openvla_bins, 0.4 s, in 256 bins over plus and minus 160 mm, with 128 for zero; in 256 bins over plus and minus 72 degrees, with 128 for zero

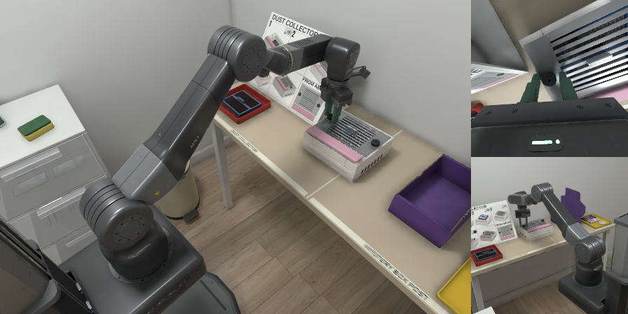R 323 -140 1038, 7 69 72, 32 66 -68, 34. Camera 765, -7 -69 -72

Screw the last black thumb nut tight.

128 128 128 121 66 64 78
